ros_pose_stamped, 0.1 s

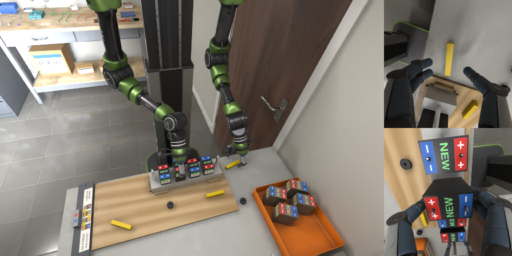R 385 -60 126, -1 0 -100, -100 0 1, 63, tips 0 -39 144, 12 41 146, -12 41 146. L 368 233 63, -5 -1 -100, 97 26 -5, 59, tips 0 39 146, 12 -37 146, -12 -37 146. Base. Camera 852 -163 901, -65 21 -73, 27 96 4
right_pose: {position: {x: 0.3848, y: -0.0600, z: 0.1258}, orientation: {x: 0.706, y: -0.708, z: -0.004, w: 0.006}}
right_gripper: {position: 0.0628}
right_thumb: {thumb_x: 0.0000, thumb_y: -0.0386, thumb_z: 0.1443}
right_index: {index_x: 0.0115, index_y: 0.0413, index_z: 0.1464}
right_middle: {middle_x: -0.0115, middle_y: 0.0414, middle_z: 0.1464}
left_pose: {position: {x: 0.3677, y: 0.2328, z: 0.0626}, orientation: {x: -0.609, y: -0.793, z: 0.020, w: 0.016}}
left_gripper: {position: 0.0589}
left_thumb: {thumb_x: 0.0000, thumb_y: 0.0390, thumb_z: 0.1456}
left_index: {index_x: 0.0115, index_y: -0.0372, index_z: 0.1465}
left_middle: {middle_x: -0.0115, middle_y: -0.0368, middle_z: 0.1465}
base: {forward: 0.0000, left: 0.0000, turn_left: 0.000}

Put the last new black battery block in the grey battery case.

right_pose: {position: {x: 0.3848, y: -0.0608, z: 0.1102}, orientation: {x: 0.706, y: -0.708, z: -0.004, w: 0.006}}
right_gripper: {position: 0.0479}
right_thumb: {thumb_x: 0.0000, thumb_y: 0.0055, thumb_z: 0.1273}
right_index: {index_x: 0.0115, index_y: 0.0023, index_z: 0.1354}
right_middle: {middle_x: -0.0115, middle_y: 0.0023, middle_z: 0.1354}
left_pose: {position: {x: 0.3678, y: 0.2328, z: 0.0540}, orientation: {x: -0.609, y: -0.793, z: 0.020, w: 0.012}}
left_gripper: {position: 0.0511}
left_thumb: {thumb_x: 0.0000, thumb_y: 0.0380, thumb_z: 0.1456}
left_index: {index_x: 0.0115, index_y: -0.0362, index_z: 0.1465}
left_middle: {middle_x: -0.0115, middle_y: -0.0358, middle_z: 0.1465}
base: {forward: -0.0002, left: 0.0000, turn_left: 0.000}
